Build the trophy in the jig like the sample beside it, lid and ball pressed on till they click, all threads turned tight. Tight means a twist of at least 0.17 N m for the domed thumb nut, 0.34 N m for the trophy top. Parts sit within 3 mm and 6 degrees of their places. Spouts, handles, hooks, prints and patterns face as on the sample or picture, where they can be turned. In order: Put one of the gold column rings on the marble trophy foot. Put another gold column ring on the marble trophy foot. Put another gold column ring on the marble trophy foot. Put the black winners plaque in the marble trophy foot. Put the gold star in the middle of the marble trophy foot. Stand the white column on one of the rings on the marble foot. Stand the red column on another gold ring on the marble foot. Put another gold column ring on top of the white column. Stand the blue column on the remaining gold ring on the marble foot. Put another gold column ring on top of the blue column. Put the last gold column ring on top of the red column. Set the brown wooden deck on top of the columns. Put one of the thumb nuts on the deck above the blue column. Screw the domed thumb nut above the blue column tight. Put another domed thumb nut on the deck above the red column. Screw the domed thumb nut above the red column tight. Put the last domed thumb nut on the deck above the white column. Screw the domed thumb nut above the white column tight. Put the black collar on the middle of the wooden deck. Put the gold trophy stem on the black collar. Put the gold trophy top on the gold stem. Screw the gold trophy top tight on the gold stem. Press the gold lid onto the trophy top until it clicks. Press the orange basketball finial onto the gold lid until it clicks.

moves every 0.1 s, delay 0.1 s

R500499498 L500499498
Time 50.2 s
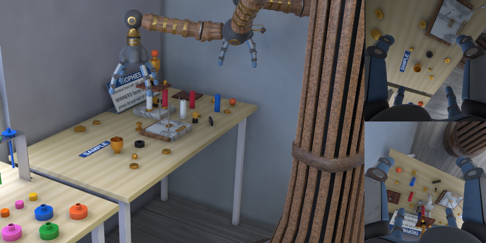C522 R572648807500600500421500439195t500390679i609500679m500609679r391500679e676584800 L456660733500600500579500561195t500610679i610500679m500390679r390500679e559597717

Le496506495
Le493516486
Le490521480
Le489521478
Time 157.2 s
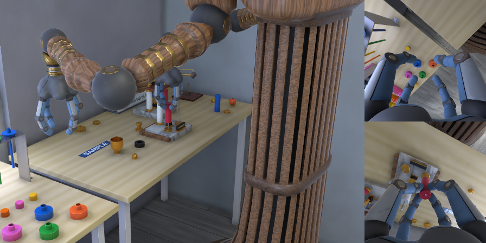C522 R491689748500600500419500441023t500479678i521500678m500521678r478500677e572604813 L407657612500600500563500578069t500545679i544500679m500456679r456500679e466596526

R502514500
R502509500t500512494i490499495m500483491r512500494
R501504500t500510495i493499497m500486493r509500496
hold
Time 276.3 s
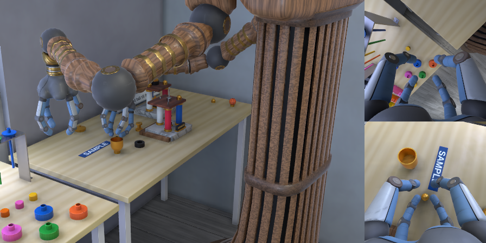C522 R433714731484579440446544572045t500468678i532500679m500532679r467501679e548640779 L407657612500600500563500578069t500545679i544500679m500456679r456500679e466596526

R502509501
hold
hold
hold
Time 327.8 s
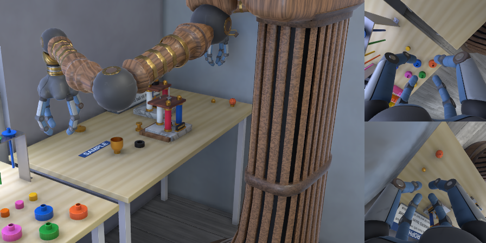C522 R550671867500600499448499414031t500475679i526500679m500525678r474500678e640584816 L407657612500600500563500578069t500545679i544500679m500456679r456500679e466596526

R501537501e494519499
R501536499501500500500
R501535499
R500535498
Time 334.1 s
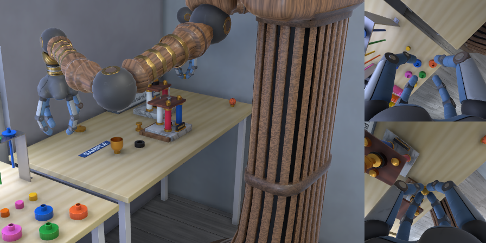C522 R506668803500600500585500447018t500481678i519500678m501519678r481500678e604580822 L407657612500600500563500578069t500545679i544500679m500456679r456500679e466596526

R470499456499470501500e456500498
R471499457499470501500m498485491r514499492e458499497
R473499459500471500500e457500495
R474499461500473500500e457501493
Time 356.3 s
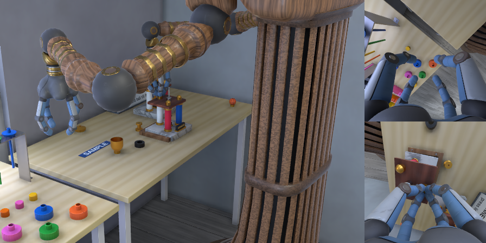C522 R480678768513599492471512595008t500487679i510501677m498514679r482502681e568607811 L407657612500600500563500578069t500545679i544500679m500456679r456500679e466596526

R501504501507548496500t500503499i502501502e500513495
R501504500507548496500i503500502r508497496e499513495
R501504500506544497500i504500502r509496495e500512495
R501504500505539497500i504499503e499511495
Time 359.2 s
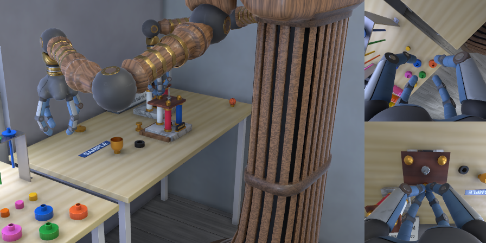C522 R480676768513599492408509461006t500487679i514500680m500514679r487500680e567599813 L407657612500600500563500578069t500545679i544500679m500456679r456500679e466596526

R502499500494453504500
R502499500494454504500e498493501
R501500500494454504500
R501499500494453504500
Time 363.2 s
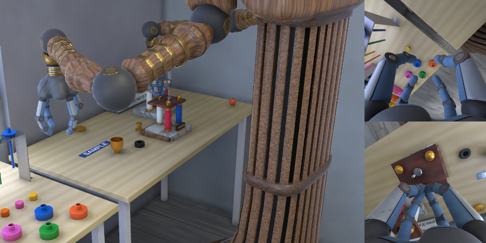C522 R480678768513599492407515534007t500485680i512499678m500513679r487498679e568605811 L407657612500600500563500578069t500545679i544500679m500456679r456500679e466596526

R500504501507548497500e500512496
R500504501507548497500e501512496
R501504501506548497500t500504498i498503499r497503502e501512496
R501504501506548497500i500501500e501512496
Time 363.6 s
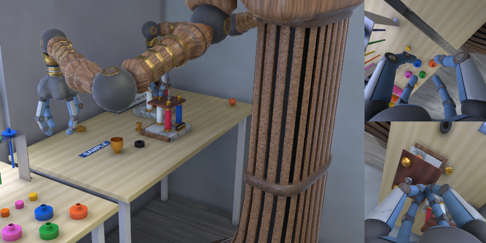C522 R480678768513599492445514583007t500487679i511501678m499513679r485500680e568608810 L407657612500600500563500578069t500545679i544500679m500456679r456500679e466596526

R501503501506548496500t500503499i501500501m501499500e501513495
R501503501506548496500i502499501r500501500
R501503501507548497500e501513495
R502503500507547497500i503499501r501499499
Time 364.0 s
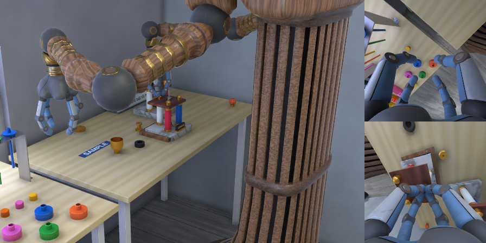C522 R480678768513599491522505597006t500488679i510501678m499514680r484502681e569614808 L407657612500600500563500578069t500545679i544500679m500456679r456500679e466596526

R502503500506543497500i502499501r502498499
R501503500505535497500r502497499e499509495
R501503500503519499500t500500499m500498498r503496499
R501503500501506500500t500499500i500499500m500497498
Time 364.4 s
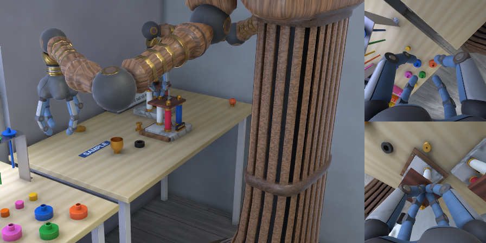C522 R480678768513599492570496571006t500489678i513501679m500515680r484503680e569618807 L407657612500600500563500578069t500545679i544500679m500456679r456500679e466596526

Rr504495499
Rt500499501m500496498r504494498
R501501500r505494498
R500497500t500499501m500496498r505493498
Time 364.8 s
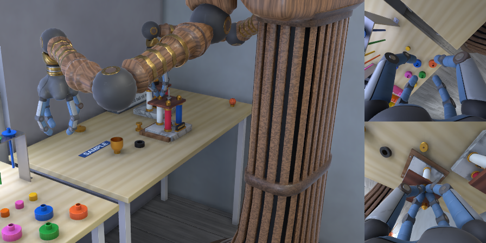C522 R480678768513599492571496570006t500489678i513501679m500514679r485503680e569618807 L407657612500600500563500578069t500545679i544500679m500456679r456500679e466596526

R500494500499496501500m500496498
R501496500498483502500t500499501m500498500r505496498
R502498500496469503500m500500501r502501499e498490504
R502499500495459503500m500501501r500502500
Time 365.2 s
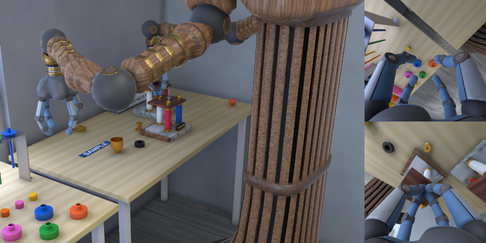C522 R479677768513599492552500586006t500487680i513500679m500512679r487498680e569615808 L407657612500600500563500578069t500545679i544500679m500456679r456500679e466596526

R502499501494455504500t500501499r500502499e497488504
R501499500493454504500
R501499501494454504500e497488504
R501500500494453504500
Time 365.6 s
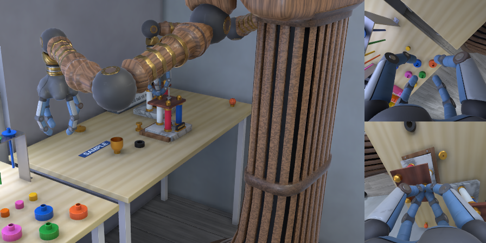C522 R479677768513599492485510598006t500487679i513500679m500513679r486500679e569610810 L407657612500600500563500578069t500545679i544500679m500456679r456500679e466596526

R502499500494453504500
R502499500494454504500e497491502
R501499501494454504500
R501499500494453504500e496490502
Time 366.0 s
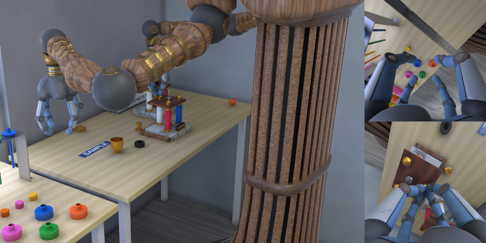C522 R480677768513599492430514570006t500487679i513500679m500513679r486500679e569607811 L407657612500600500563500578069t500545679i544500679m500456679r456500679e466596526

R502500500493453503500
R502499500494454503500e497491502
R501500500494454504500
R501500500494453504500e497493501
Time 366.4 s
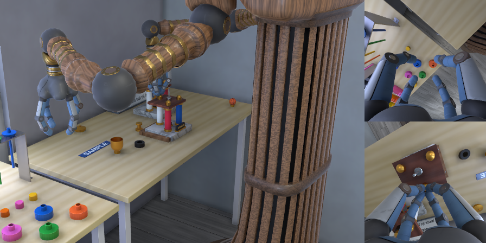C522 R480677768513599492401513497006t500487679i513500679m500513679r486500679e568603812 L407657612500600500563500578069t500545679i544500679m500456679r456500679e466596526

R502499500494453504500
R502499500494454504500e497492501
R501500500494454504500
R501499500494453504500
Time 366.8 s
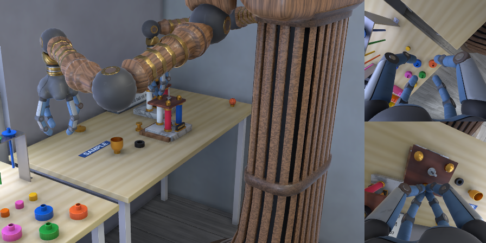C522 R480677768513599492426504432006t500487679i513500679m500513679r486500679e567600813 L407657612500600500563500578069t500545679i544500679m500456679r456500679e466596526

R501499500494453504500e497493501
R502499500494454504500
R502499501494454503500
R501500500494453504500e496494500
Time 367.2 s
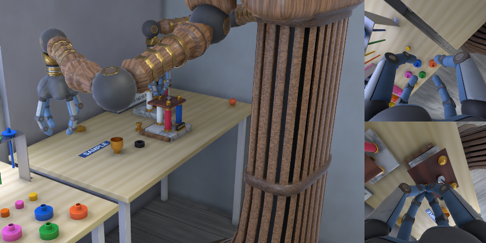C522 R480677768513599492488494401006t500487679i513500679m500513679r486500679e567597813 L407657612500600500563500578069t500545679i544500679m500456679r456500679e466596526

R501500500494453504500
R502499500494453504500
R502499500494454504500e498496500
R501499500494454504500
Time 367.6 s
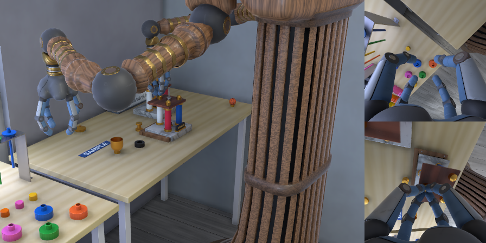C522 R480677768513599492556486418006t500487679i513500679m500513679r486500679e567595814 L407657612500600500563500578069t500545679i544500679m500456679r456500679e466596526

R501499500494453504500
R501500500493453504500e497496500
R502499500493454504500
R502499500494456504500
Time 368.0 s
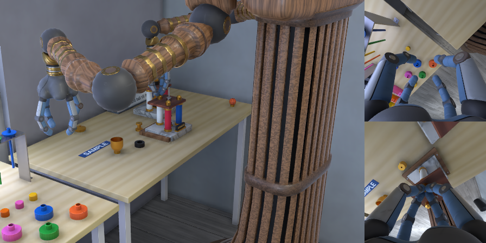C522 R480677768513599492596485476006t500487679i513500679m500513679r486500679e566593814 L407657612500600500563500578069t500545679i544500679m500456679r456500679e466596526

R502499500495459504500e497495500
R501502501496469503500
R501506501498485501500
R501508500500504500500
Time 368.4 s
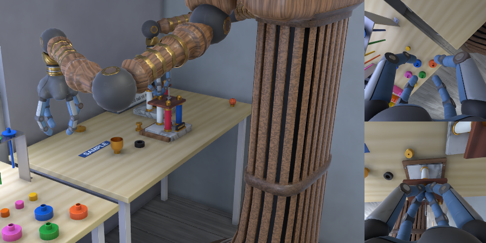C522 R480678768513599492597489520006t500487679i513500679m500513679r486500679e566592814 L407657612500600500563500578069t500545679i544500679m500456679r456500679e466596526

R501505500503522499500
R501505500505535498500m500499499r501500500
R501505500506543497500e498506498
R501505500506547496500e498505498
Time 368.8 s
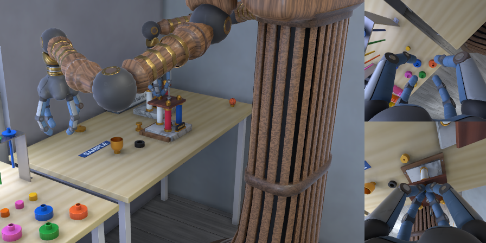C522 R480678768513599492596485476007t500487679i514500679m502514679r487501678e566594814 L407657612500600500563500578069t500545679i544500679m500456679r456500679e466596526

R501504500506548496500m497498499e499507498
R501504500507548496500r500498501e500509498
R501504500507548497500i498500499m495497499r500497501e499508498
R501504501507548497500r499496501e499507498
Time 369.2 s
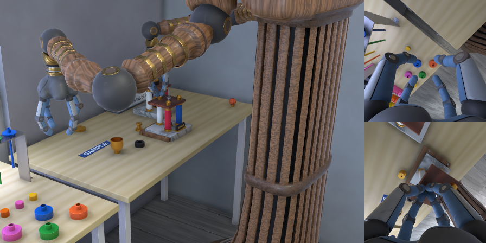C522 R480678768513599492556486418007t500487679i515498680m503514679r488503678e567596813 L407657612500600500563500578069t500545679i544500679m500456679r456500679e466596526

R501505501506548496500i496502499m494496499r499495501e500508498
R501505500506548496500i496503499m493496499r500496501e499509497
R501505500507548496500m492496499e499510497
R500505500507548496500i496505498m491496499r500497500e498509497
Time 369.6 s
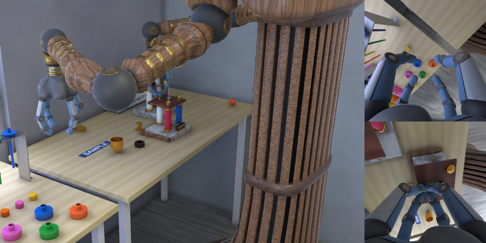C522 R480678768513599492488493401007t500486679i514497680m504513679r487501680e567599813 L407657612500600500563500578069t500545679i544500679m500456679r456500679e466596526

R500506501507548496500m490497499e500509498
R501506501507548497500i495506497m490498499e500510497
R501506501507549497500i495507497m489499499e501511497
R501507502507549496500t500502499m488499499e500510497
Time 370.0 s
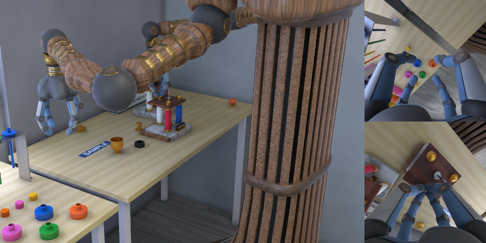C522 R480678768513599492427504432006t500486679i514498679m505511678r487499680e568602812 L407657612500600500563500578069t500545679i544500679m500456679r456500679e466596526

R501507502506548496500t500503499i495507497m487500500e500511497
R500507502507548496500i496506498r501498499e500513496
R501507501507549496500m487501501e501513496
R501507500507549497500t500504498m490502501r501501499e501513496
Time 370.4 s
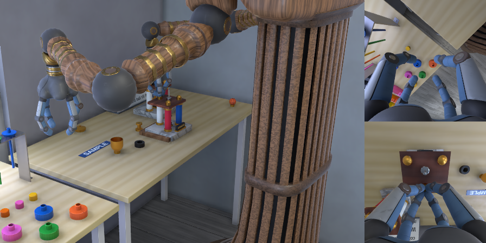C522 R480678768513599492401513497005t500486680i514499679m498510677r486498679e568605811 L407657612500600500563500578069t500545679i544500679m500456679r456500679e466596526

R501508500506548497500m492503502e501513496
R501508500506548496500t500505498i496505498e501514495
R501508501506549496500i495504498m493504502r502502499e501516494
R501509501507549496500i497501499m494505503e501514495
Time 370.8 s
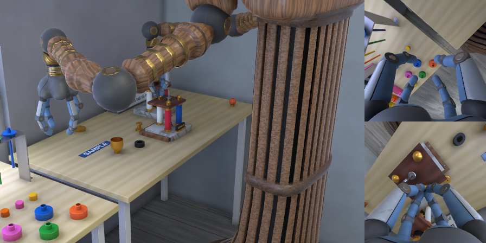C522 R480678768513599492424515563004t500486680i512503678m497510677r485499680e568610810 L407657612500600500563500578069t500545679i544500679m500456679r456500679e466596526

R502509500507548496500t500506497i500498500r503501499e501514495
R502509500507548496500m494506504e501516494
R502509501506549496500i500498500m495507504r505499498e502517493
R502509500506549496500t500506497e502517493
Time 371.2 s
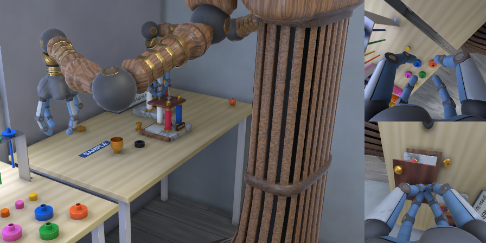C522 R479678768513599492485510598003t500487679i513501679m498510677r483503681e569614808 L407657612500600500563500578069t500545679i544500679m500456679r456500679e466596526

R503509500506549496500m495508504r507496497e502517493
R503509499507550496500m495509505e501518492
R502509499506547496500r509494496e500505498
R502509498505541497500r510493496e500498501
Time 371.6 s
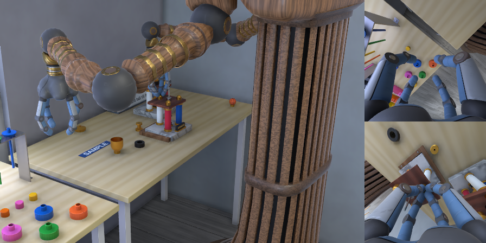C522 R479678769513599492553500585003t500488678i514500679m500511678r483507681e569618807 L407657612500600500563500578069t500545679i544500679m500456679r456500679e466596526

R502506498503528498500m494509505r511492495e501501500
R502503498m494508504r511488494
R502498499t500503499m499500500r511486494
R502494499m503494497r511485494
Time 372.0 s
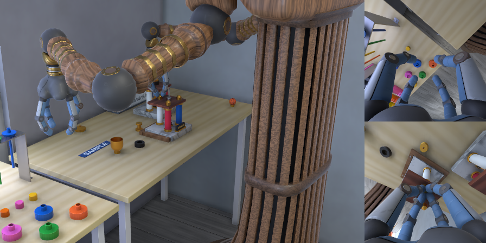C522 R480678768514599492571496570011t500489678i513501679m496520683r485504680e569617807 L407657612500600500563500578069t500545679i544500679m500456679r456500679e466596526

R501494500500495501500t500502499m504493496r511489494
R501497501499486502500t500499500r504497498
R502499500497477502500t500499500r500501500e499492503
R502499500496470503500t500499500r499502500
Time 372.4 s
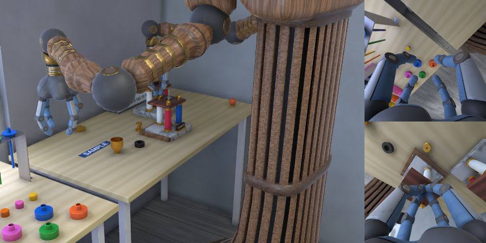C522 R480677768513599492556499583006t500487679i513500679m500513679r488498679e569615808 L407657612500600500563500578069t500545679i544500679m500456679r456500679e466596526

R501499501496471503500
R501500500496475502500
R502500500498484501500
Re498496501
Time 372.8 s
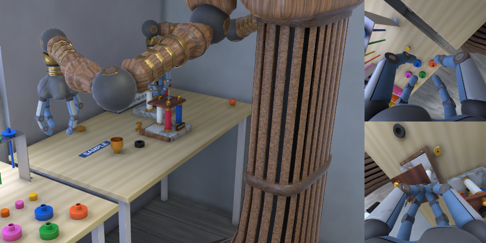C522 R479677768513599492524505597006t500487679i513500679m500513679r486500679e569613809 L407657612500600500563500578069t500545679i544500679m500456679r456500679e466596526

hold
hold
R501499500500499501500t500499500i501500500m500501500r499500500
R502499499501496503500t500493500i507500500m500507500r494500500
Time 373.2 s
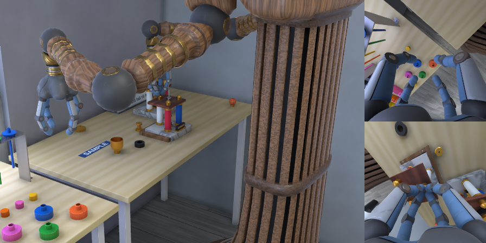C522 R480677768513599493521505598007t500487679i514500679m500513679r486500679e569612809 L407657612500600500563500578069t500545679i544500679m500456679r456500679e466596526

R504498499503493506500t500489500i511500500m500511500r490500500
R505498498504490508500i509500500
R504498498504490508500
R503499499503491507500
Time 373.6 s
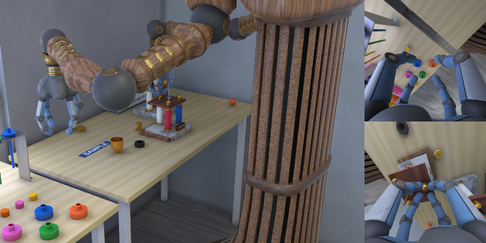C522 R480676768503600499508501600027t500476679i523500679m500523679r477500679e574612811 L407657612500600500563500578069t500545679i544500679m500456679r456500679e466596526

R502499500502490504500
R502500500501487501500e500493503
R501500500500483500500
R501500500500479500500
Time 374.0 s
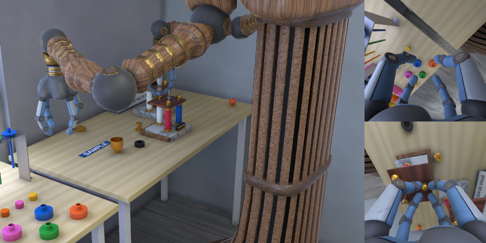C522 R480676768500600501487499599028t500476679i524500679m500524679r476500679e575610812 L407657612500600500563500578069t500545679i544500679m500456679r456500679e466596526

R502500500500477500500
R502500500499478500500e497490502
R502502500499482500500
R501504501500486500500
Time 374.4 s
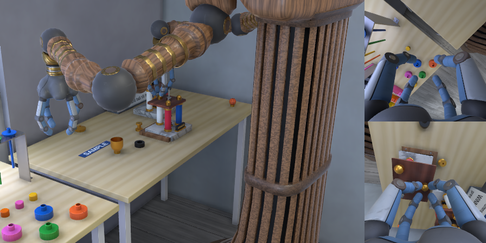C522 R481677768500600500457500590028t500476679i524500679m500524679r476500679e575606813 L407657612500600500563500578069t500545679i544500679m500456679r456500679e466596526

R501508500500489500500
R501511500500491500500
R502510500500493500500
R502507500500494500500
